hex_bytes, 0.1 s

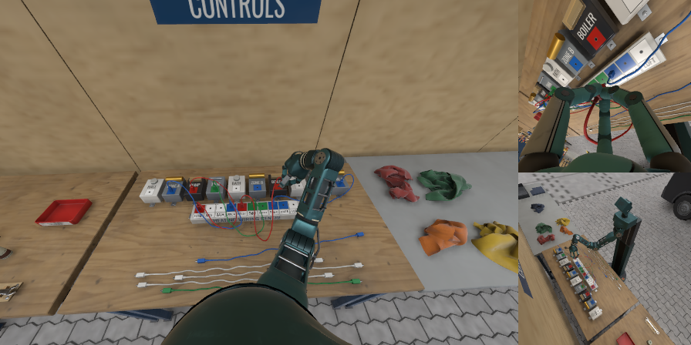R 107 539 466, -32 94 12, 29 22 -93, 3, tips 0 -13 152, 0 0 149, -14 8 151. Base. Camera 722, 0 72 70, 100 0 0

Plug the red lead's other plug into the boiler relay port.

86D78E85B81A74284DF62800800800800800800800800800800800800
